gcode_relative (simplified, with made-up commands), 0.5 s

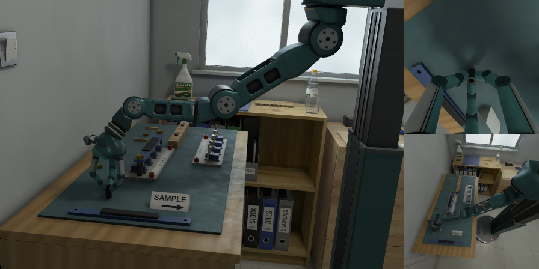R 669 184 899, 3 2 -100, -82 -57 -3, 14, tips 0 -15 153, 14 8 153, -13 8 153. Base. Camera 278 1351 1409, 10 -96 -27, -99 -12 5

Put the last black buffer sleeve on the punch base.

G91 G1 X-0.3 Y-0.7 Z9.0 A0.0 B0.0 C0.0 S0.3
M100 (thumb) 0.0 1.3 -0.6
M100 (index) -1.7 -1.4 -0.6
M100 (middle) 1.4 -1.2 -0.5
